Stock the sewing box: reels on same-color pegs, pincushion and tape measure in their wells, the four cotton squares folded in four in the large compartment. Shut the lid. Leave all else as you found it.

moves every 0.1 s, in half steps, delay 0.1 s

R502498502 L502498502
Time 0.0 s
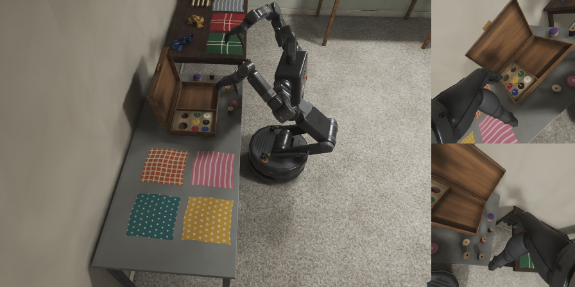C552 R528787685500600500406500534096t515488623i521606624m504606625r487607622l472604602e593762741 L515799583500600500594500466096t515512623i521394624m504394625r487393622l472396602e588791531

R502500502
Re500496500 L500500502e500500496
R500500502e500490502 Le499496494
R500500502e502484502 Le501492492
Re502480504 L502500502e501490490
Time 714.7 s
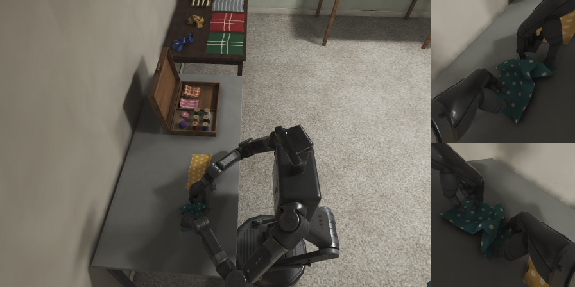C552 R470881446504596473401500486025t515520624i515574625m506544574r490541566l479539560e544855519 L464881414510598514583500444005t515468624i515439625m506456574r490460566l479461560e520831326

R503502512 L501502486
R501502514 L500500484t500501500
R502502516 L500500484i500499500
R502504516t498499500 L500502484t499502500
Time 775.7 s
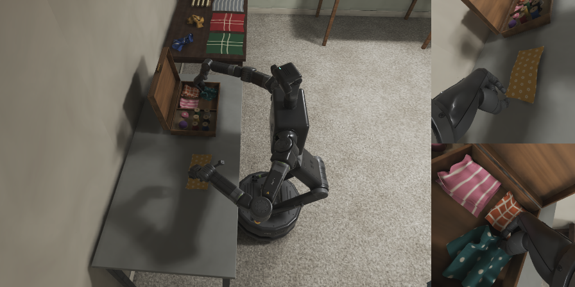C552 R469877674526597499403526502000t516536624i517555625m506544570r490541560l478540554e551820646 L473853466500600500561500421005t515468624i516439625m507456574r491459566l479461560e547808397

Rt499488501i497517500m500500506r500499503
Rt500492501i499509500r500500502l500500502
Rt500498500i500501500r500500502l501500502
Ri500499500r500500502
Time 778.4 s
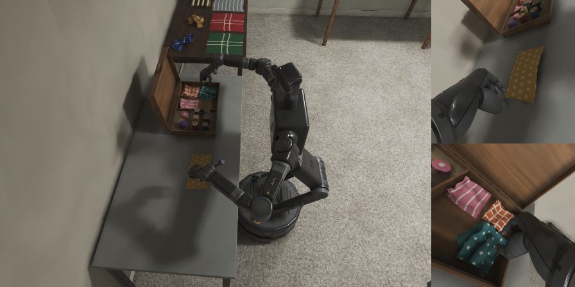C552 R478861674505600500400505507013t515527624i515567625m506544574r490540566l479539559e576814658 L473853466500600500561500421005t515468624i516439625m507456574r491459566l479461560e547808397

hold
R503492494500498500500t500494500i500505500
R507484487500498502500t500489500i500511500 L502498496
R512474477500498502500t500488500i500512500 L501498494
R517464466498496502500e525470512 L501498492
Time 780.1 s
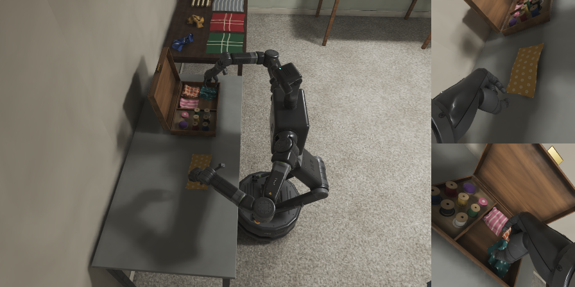C552 R487839636500600500401500483032t515514624i515579625m506544574r490540566l479539559e585802661 L473852460500600500561500421005t515468624i516439625m507456574r491459566l479461560e549807395

R501496432500482500500 L501498492
R502496434500484500500 L501498492
R504498433500484500500 L501498492
R504496433500482500500 L501498490
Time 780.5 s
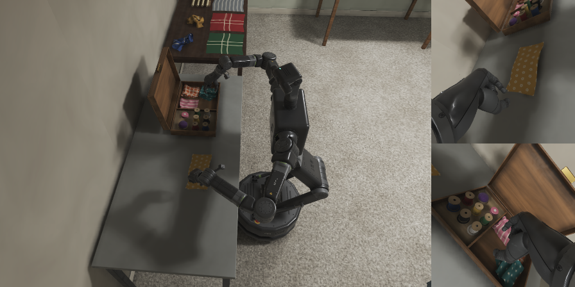C552 R488838622500600500404500472032t515514624i515579625m506544574r490540566l479539559e580807660 L474852459500600500561500421005t515468624i516439625m507456574r491459566l479461560e550807395

R504496433498482500500 L501498492
R502496434498482500500 L501498492
R502496434500484500500 L501498492
R502496434500484500500 L501498492
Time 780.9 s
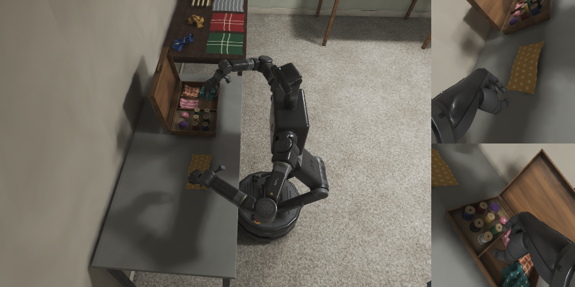C552 R488838610500600500408500461032t515514624i515579625m506544574r490540566l479539559e574812658 L474852457500600500561500421005t515468624i516439625m507456574r491459566l479461560e551806394

R502496434500482500500 L501498492
R504498435500482500500 L501498492
R504496435500482500500 L501498490
R504498433500484500500 L501498492
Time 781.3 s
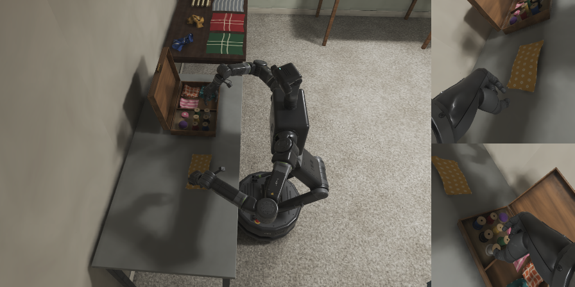C552 R488838597500600500413500450032t515514624i515579625m506544574r490540566l479539559e565817654 L474852456500600500561500421005t515468624i516439625m507456574r491459566l479461560e552806394

R502498434500484500500 L501498492
R500500434500482500500 L501498492
R498502436500482500500 L501498492
R498504436500482500500 L501498492
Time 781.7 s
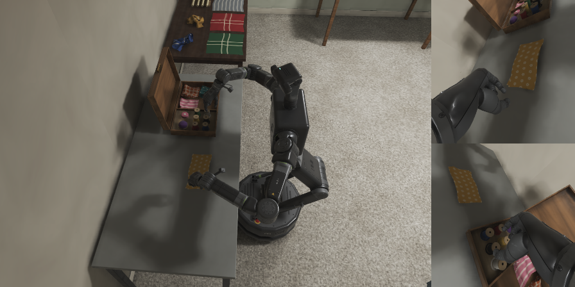C552 R488838583500600500420500440032t515514624i515579625m506544574r490540566l479539559e556821648 L474852454500600500561500421005t515468624i516439625m507456574r491459566l479461560e553805393

R496506436498482500500 L501498492
R494508436498482500500 L501498494
R492510438500484500500 L501498494
R492514438500484500500 L501498494
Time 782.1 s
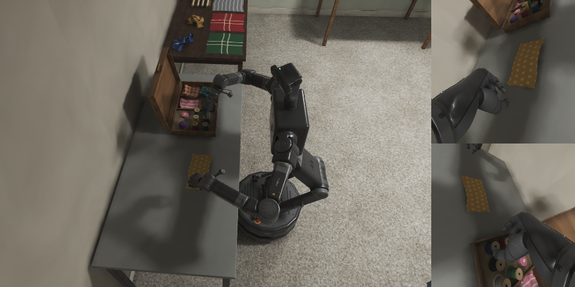C552 R486840568500600500430500429032t515514624i515579625m506544574r490540566l479539559e546824641 L474852452500600500561500421005t515468624i516439625m507456574r491459566l479461560e554805393

R490514439500482500500 L501498492
R490516439500482500500 L501498492
R488518441500482500500 L501498492
R488518441500482500500 L503498494
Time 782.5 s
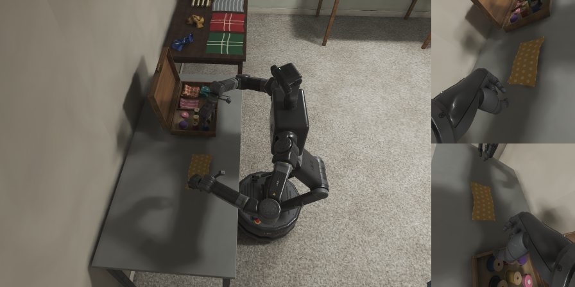C552 R484844555501600500439501421032t515514624i515579625m506544574r490540566l479539559e538828632 L474852450500600500561500421005t515468624i516439625m507456574r491459566l479461560e555805393

R488518441500482500500 L503496494
R488518441498482500500 L501496494
R488518441498484500500 L501496494
R488518441500484502500 L501498494
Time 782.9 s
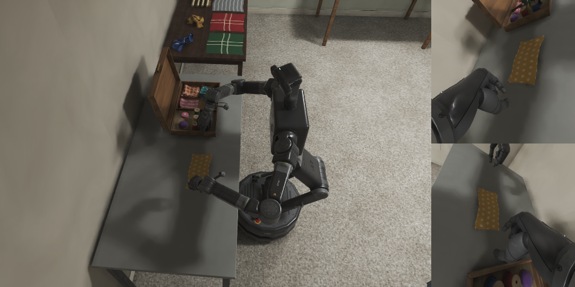C552 R481847544501600500449501414032t515514624i515579625m506544574r490540566l479539559e532830622 L474852448500600500561500421005t515468624i516439625m507456574r491459566l479461560e555804392

R488516441500482502500 L503498494
R488518441500482500500 L503498494
R488518441500482500500 L503496494
R488518441500482500500 L501496494
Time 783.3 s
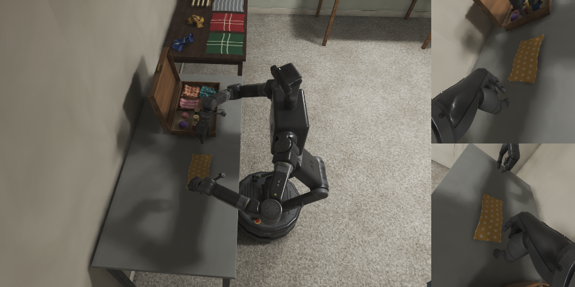C552 R478852530501600501461502408032t515514624i515579625m506544574r490540566l479539559e526831612 L474852446500600500561500421005t515468624i516439625m507456574r491459566l479461560e556804392

R488516441498482502500 L501496494
R489516443498482502500 L503496494
R489518443500484500500 L503496494
R488518441500484500500 L503498494
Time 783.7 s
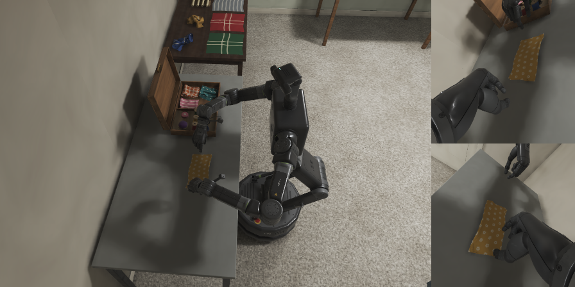C552 R475855519501600501472501404032t515514624i515579625m506544574r490540566l479539559e522831601 L474852445500600500561500421005t515468624i516439625m507456574r491459566l479461560e557803392

R489522443500484500500 L501498494
R489528445498482502500 L501498494
R489538449498484502500 L501496494
R492546455500486500500 L503496494
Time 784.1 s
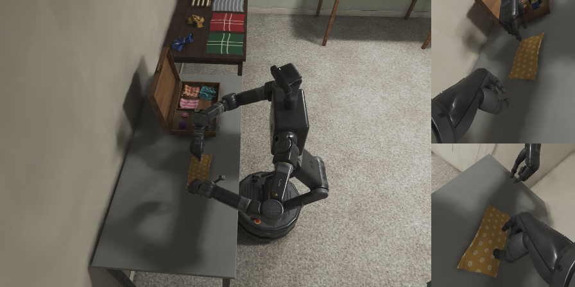C552 R472861507501600501484501401032t515514624i515579625m506544574r490540566l479539559e519831589 L474852443500600500561500421005t515468624i516439625m507456574r491459566l479461560e557803391

R492554463500488500500e500504454 L503496494
R493558469498490502500 L503498494500500498500
R496556482 L502498496
R501550492500498500500 L502496498500500500500
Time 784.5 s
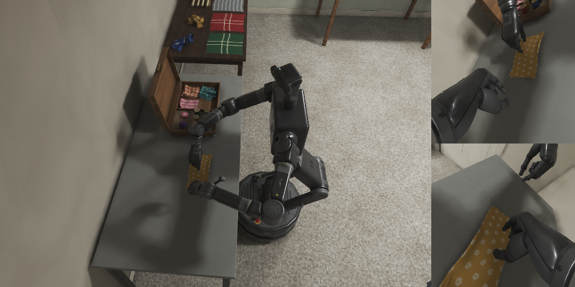C552 R470873499500600501492501400032t515514624i515579625m506544574r490540566l479539559e520833581 L474852441501600500561500421005t515468624i516439625m507456574r491459566l479461560e558803391

R502528500 L502496500
hold
hold
hold
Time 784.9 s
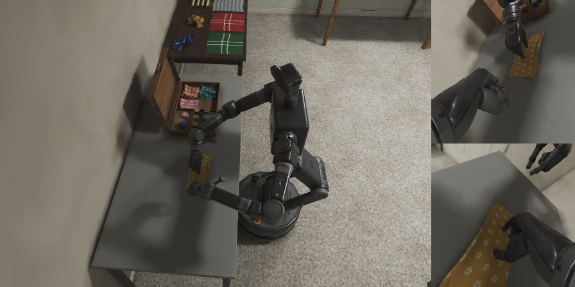C552 R470878498501600501492501400032t515514624i515579625m506544574r490540566l479539559e520834580 L474852441500600500561500421005t515468624i516439625m507456574r491459566l479461560e558803391

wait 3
R500498504
hold
hold
R502496502
hold
hold
R502504502 L502496500
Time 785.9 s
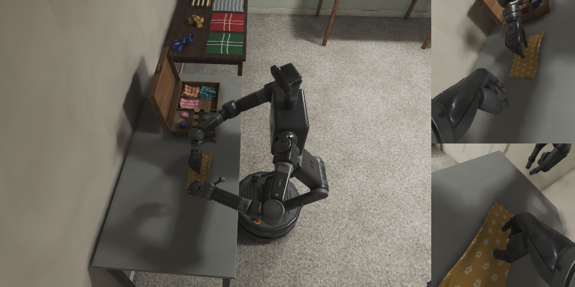C552 R470878499501600501492501400032t515514624i515579625m506544574r490540566l479539559e520834580 L474852441500600500561500421005t515468624i516439625m507456574r491459566l479461560e558803391

R502510502
R502510502
hold
L502498502
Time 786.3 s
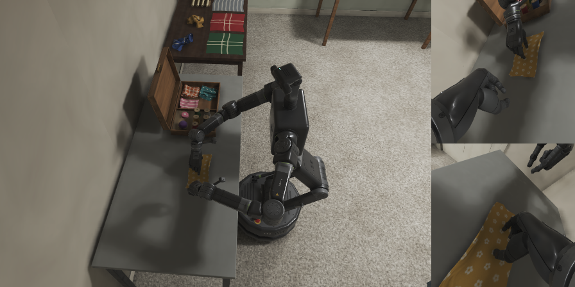C552 R470880499501600501492501400032t515514624i515579625m506544574r490540566l479539559e521835580 L474852441500600500561500421005t515468624i516439625m507456574r491459566l479461560e558803391

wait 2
R502498502
R502500502
R502502502
R502504502
hold
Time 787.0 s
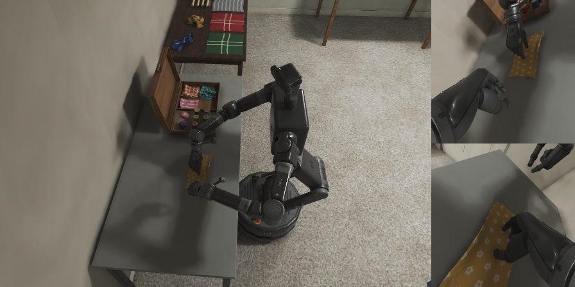C552 R470880499501600501492501400032t515514624i515579625m506544574r490540566l479539559e521835580 L474852441500600500561500421005t515468624i516439625m507456574r491459566l479461560e558803391

R502502502
R502502502
R502504502
R502504502
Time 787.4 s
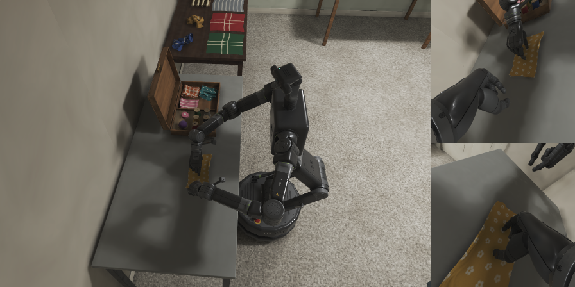C552 R470881499501600501492501400032t515514624i515579625m506544574r490540566l479539559e521835579 L474852441500600500561500421005t515468624i516439625m507456574r491459566l479461560e558803391

hold
R502504502
hold
hold
hold
Ri500501500
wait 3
Ri500502500
R502502504t501501500
R502502504500500500500
hold
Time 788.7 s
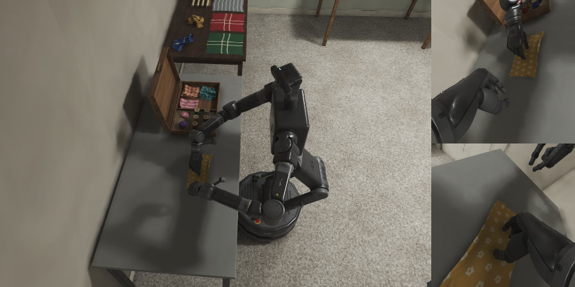C552 R470882499500600501492501400032t515514624i515579625m506544574r490540566l479539559e521836579 L474852441500600500561500421005t515468624i516439625m507456574r491459566l479461560e558803391

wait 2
Ri499501501
hold
R502504502
R502504502i500501500
hold
Rt499503500i500496500
Rt500505500i501494500
hold
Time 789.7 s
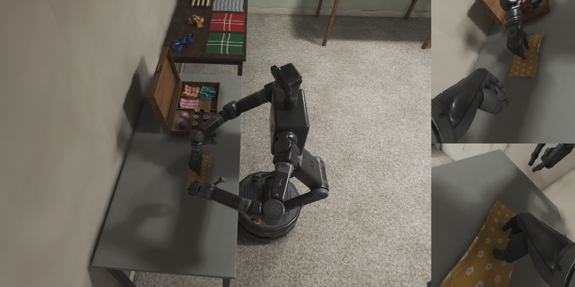C552 R470881498500600500492500400029t515516624i515577626m506544574r490540566l479539559e521836579 L474852441500600500561500421005t515468624i516439625m507456574r491459566l479461560e558803391

Rt500504500i500493500
Rt500504500i500494500
Rt500504500i500493500
R502502504t500504500i500492499
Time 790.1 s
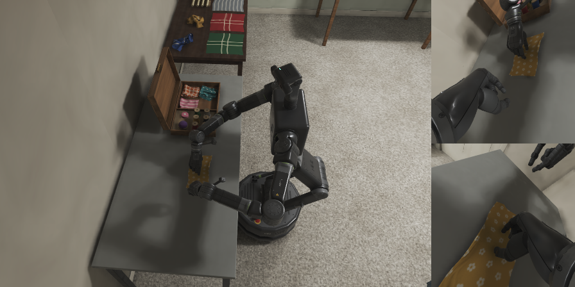C552 R470881498500600500492500400022t515521624i515571626m506544574r490540566l479539559e521836579 L474852441500600500562500421005t515468624i516439625m507456574r491459566l479461560e558803391

Rt500504500i500492499
R502504504t500504500i501493500
Rt500505500i501495500
Rt500505500i501495500
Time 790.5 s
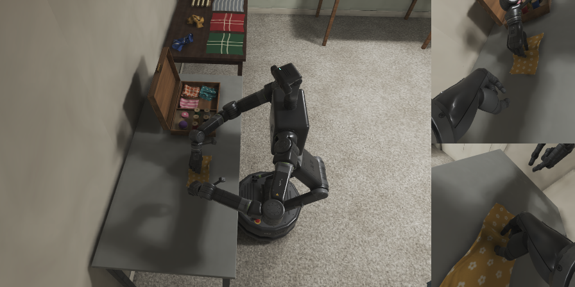C552 R470881498500600500492500400015t515525625i516564626m506544574r490540566l479539559e521836579 L474852441500600500561500421005t515468624i516439625m507456574r491459566l479461560e558803391

Rt500506500i500494500
R502502504t500506500i500494500
Rt500506500i500494500
Rt500506500i501493500
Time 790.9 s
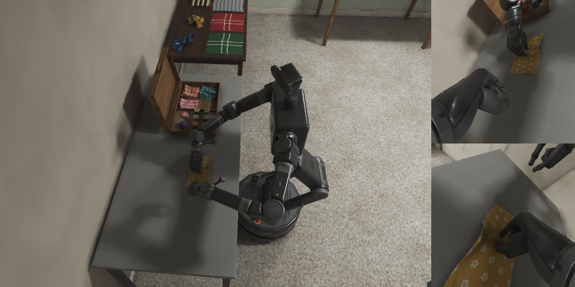C552 R470881498500600500492500400007t515529625i516558626m506544574r490540566l479539559e521836579 L474852441500600500561500421005t515468624i516439625m507456574r491459566l479461560e558803391

R502504504t500506500i501493500
Rt500507499i501492498
Rt500508499i501491497
Rt500505499i501496499
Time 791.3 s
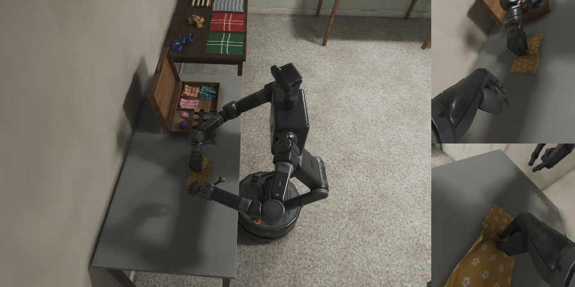C552 R470881498500600500492500400000t515532625i517551625m506544574r490540566l479539559e521836579 L474852441500600500561500421005t515468624i516439625m507456574r491459566l479461560e558803391

R500502504t501517495i502487495m500500499r500500499l500500499
Rt503528490i505477489m500500497r500500497l501500497
Rt504533486i506470484
R502504504m500500497r500500497l501501497
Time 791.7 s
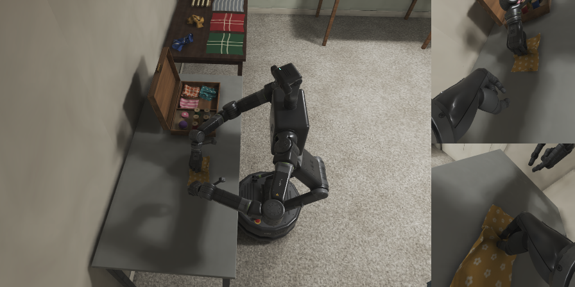C552 R470881498500600500492501400000t515536625i517550625m506544571r490540563l479539557e521836579 L474852441500600500561500421005t515468624i516439625m507456574r491459566l479461560e558803391

Rm500500497r500500497
Rm500500497r500500497l500500498
Rm500500497r500500497l500500498
R502502504m500500497r500500497l500500498
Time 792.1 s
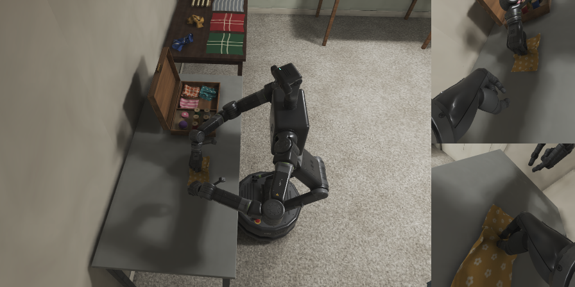C552 R470881498500600500492500400000t515536625i517550625m506544568r490540560l479540554e521836579 L474852441500600500561500421005t515468624i516439625m507456574r491459566l479461560e558803391

Rm500500497l500501498
Rm500500497r500501498l500501498
hold
R502504504m500501498r500501498l500501499
Rr499501499l500501499
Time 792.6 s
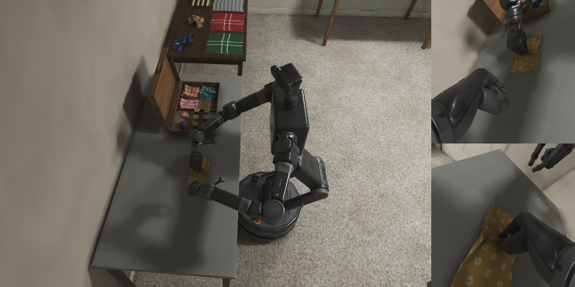C552 R470881498500600500492500400000t515536625i517550625m506545563r490542557l478542551e521836580 L474852441500600500561500421005t515468624i516439625m507456574r491459566l479461560e558803391

hold
Rr499501499
Rr500502499
hold
hold
R502502504
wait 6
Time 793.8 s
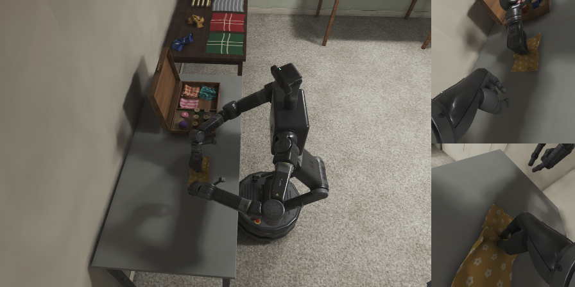C552 R470881498500600500492500400000t515536625i517550625m506545563r490543556l478542551e521836580 L474852441500600500561500421005t515468624i516439625m507456574r491459566l479461560e558803391

hold
R502496502
R500494502
R500486504
R502478504
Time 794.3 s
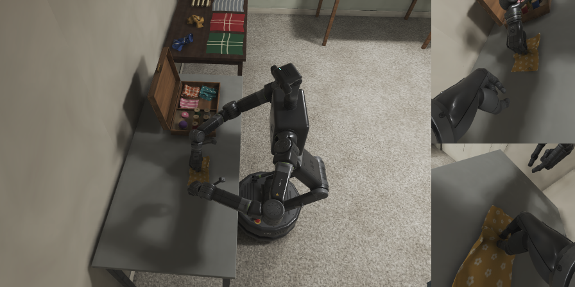C552 R470880498501600501492501400000t515536625i517550625m506545563r490543556l478542551e521835580 L474852441500600500561500421005t515468624i516439625m507456574r491459566l479461560e558803391

R502466502
R502462502
R502460502
R502460502
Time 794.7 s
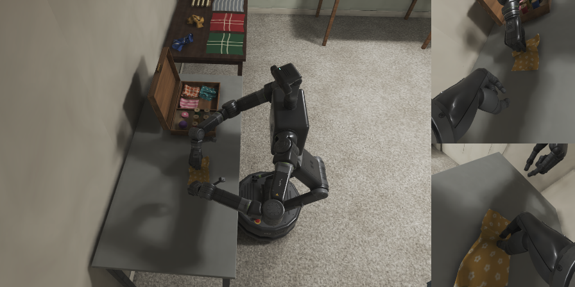C552 R470874499501600501492501400000t515536625i517550625m506545563r490543556l478542551e520833581 L474852441500600500561500421005t515468624i516439625m507456574r491459566l479461560e558803391

R502464500
R502470502
R502478502
R502486502
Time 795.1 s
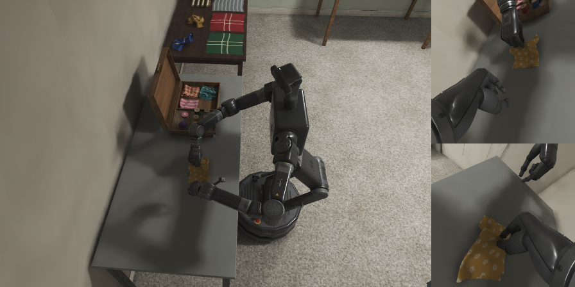C552 R470868499501600501492501400000t515536625i517550625m506545563r490543556l478542551e519831581 L474852441500600500561500421005t515468624i516439625m507456574r491459566l479461560e558803391

hold
hold
hold
R500490502
R502480502
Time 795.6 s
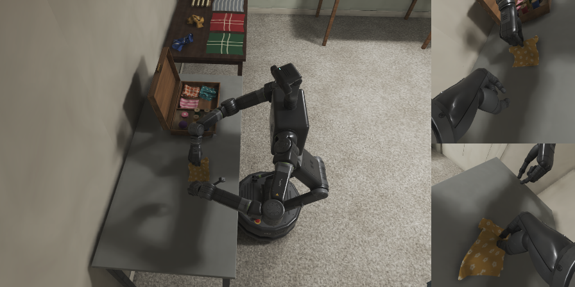C552 R470867499501600501492501400000t515536625i517550625m506545563r490543556l478542551e518830581 L474852441500600500561500421005t515468624i516439625m507456574r491459566l479461560e558803391

R502464502
R502452502
R502438502
R504432504500502500500
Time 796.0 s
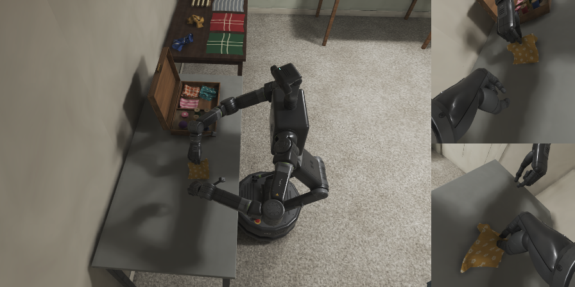C552 R470859499501600501492501400000t515536625i517550625m506545563r490543556l478542551e517826581 L474852441500600500561500421005t515468624i516439625m507456574r491459566l479461560e558803391

R509434509500506500500
R516442519500512500500
R523454526500518500500
R527460528500522500500e500492538
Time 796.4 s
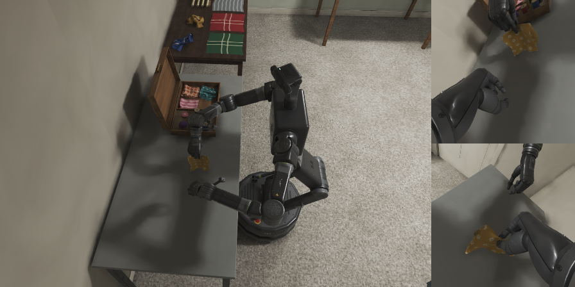C552 R473846501500600501484501401000t515536625i517550625m506545563r490543556l478542551e515823586 L474852441500600500561500421005t515468624i516439625m507456574r491459566l479461560e558803391

R527464530500522500500
R527464530500522500500
R527466530500522500500
R529468531500524500500
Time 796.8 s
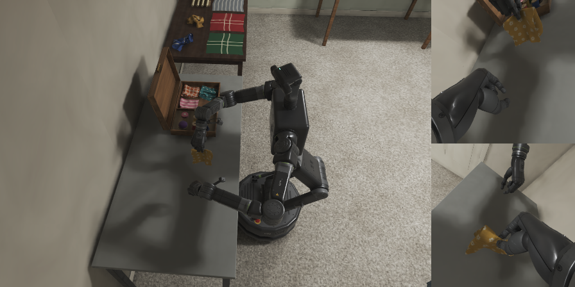C552 R478839507500600500469500405000t515536625i517550625m506545563r490543556l478542551e516822594 L474852441500600500561500421005t515468624i516439625m507456574r491459566l479461560e558803391

R530472537500524500500
R530478539500522500500
R528484544500520500500
R529490547500520500500
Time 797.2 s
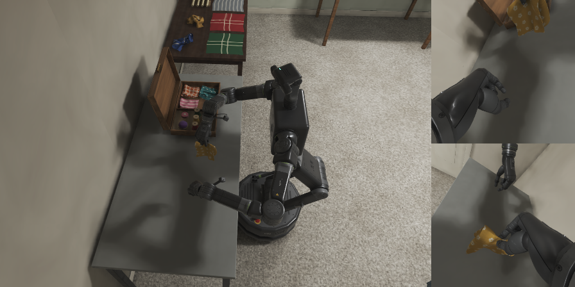C552 R483835514500600500455500411000t515536625i517550625m506545563r490543556l478542551e518823601 L474852441500600500561500421005t515468624i516439625m507456574r491459566l479461560e558803391

R529494549500520500500
R529494549500520500500
R529494549500520500500
R529496549500520500500
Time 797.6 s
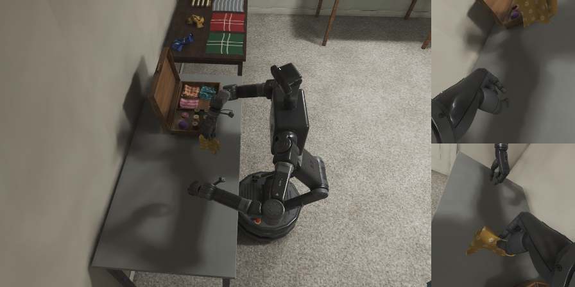C552 R490834525499600500441500419000t515536625i517550625m506545563r490543556l478542551e522824610 L474852441500600500561500421005t515468624i516439625m507456574r491459566l479461560e558803391

R529498549500520500500
R529496549500520498500
R529494549500520498500
R529496551502520500500
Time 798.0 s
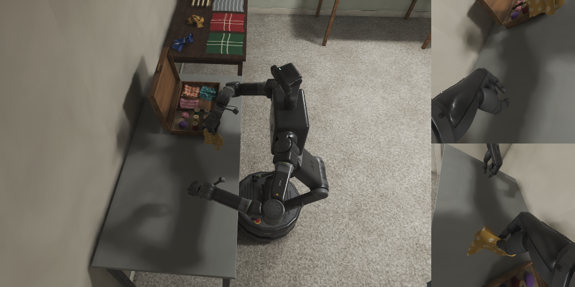C552 R494833533500600500432499427000t515536625i517550625m506545563r490543556l478542551e527825618 L474852441500600500561500421005t515468624i516439625m507456574r491459566l479461560e558803391

R529496551502520500500
R529496549500520500500
R529496549500520500500
R527496550500520500500
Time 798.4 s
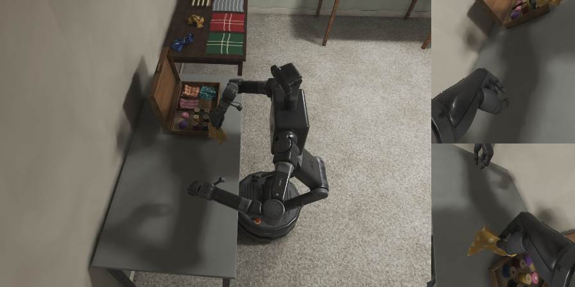C552 R500833543499600500422499438000t515536625i517550625m506545563r490543556l478542551e532825626 L474852441500600500561500421005t515468624i516439625m507456574r491459566l479461560e558803391

R527496550502518498500
R529496549500520498500
R527496552500520500500
R525498554500520500500
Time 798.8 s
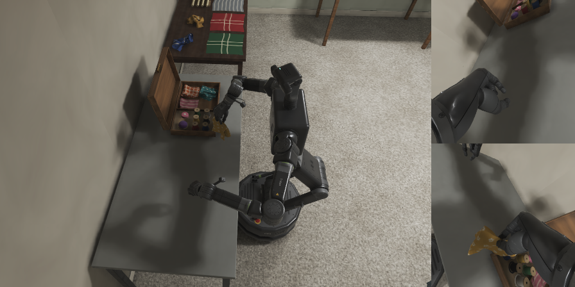C552 R506832553500600500414500450000t515536625i517550625m506545563r490543556l478542551e538824634 L474852441500600500561500421005t515468624i516439625m507456574r491459566l479461560e558803391

R521500556502518500500
R519500556502518500500
R514502559500516498500
R506500546500512498500
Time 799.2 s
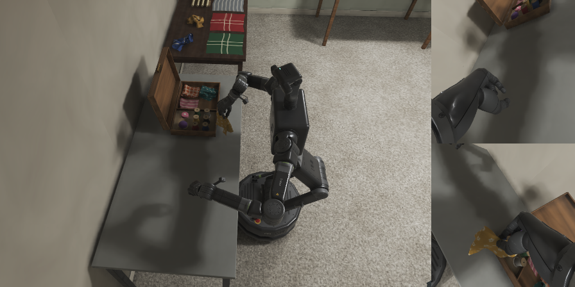C552 R510832564500600501408500461000t515536625i517550625m506545563r490543556l478542551e548823643 L474852441500600500561500421005t515468624i516439625m507456574r491459566l479461560e558803391

R502500524
hold
hold
hold
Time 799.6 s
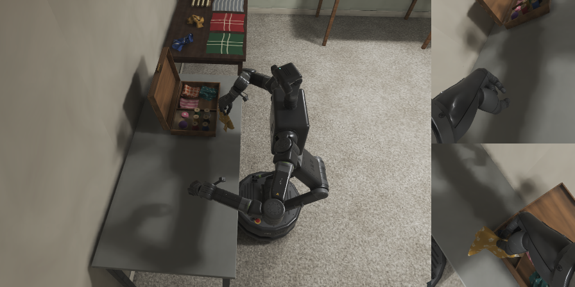C552 R511833569500600500406501465000t515536625i517550625m506545563r490543556l478542551e550822645 L474852441500600500562500421005t515468624i516439625m507456574r491459566l479461560e558803391

hold
R500500502
hold
R500500502
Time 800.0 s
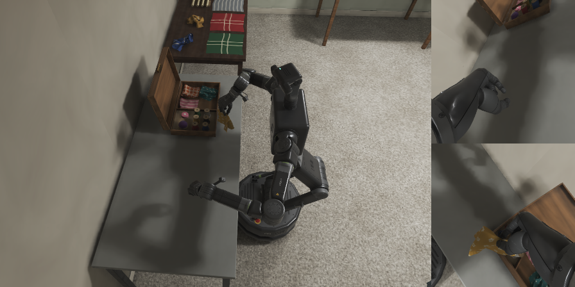C552 R511833569500600501406501465000t515536625i517550625m506545563r490543556l478542551e550822645 L474852441500600500561500421005t515468624i516439625m507456574r491459566l479461560e558803391

hold
hold
hold
hold
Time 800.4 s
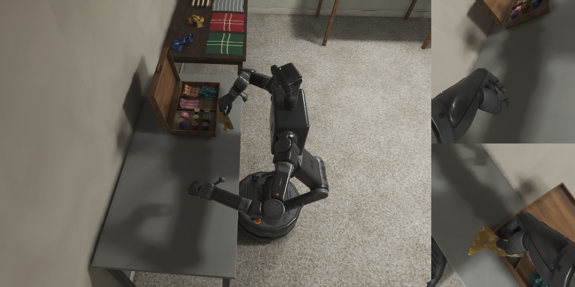C552 R510833569500600501406501465000t515536625i517550625m506545563r490543556l478542551e550822645 L474852441500600500561500421005t515468624i516439625m507456574r491459566l479461560e558803391

hold
hold
hold
hold
